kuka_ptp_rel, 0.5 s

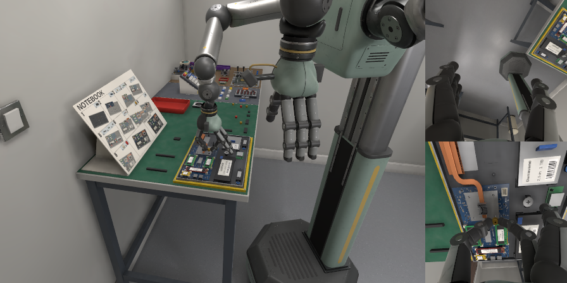R joints 81 19 -112 92 -65 -10 3, 479 -78 52, 0 1 -100, -94 35 0, 7, tips 0 -15 145, 23 82 143, 0 10 147, -23 91 139. L joints 150 66 -138 128 -84 22 -126, 397 362 359, 0 0 -100, 1 -100 0, 126, tips 0 76 145, 23 -74 147, 0 -74 147, -23 -74 147. Torso joints 889. Base. Camera 615 798 620, -14 -84 -52, -99 17 0

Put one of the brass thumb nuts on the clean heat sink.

R: PTP_REL {A1 -1.00, A2 -0.48, A3 -0.43, A4 -1.29, A5 0.88, A6 -0.43, A7 -0.75}
R: GRIP(0.0)
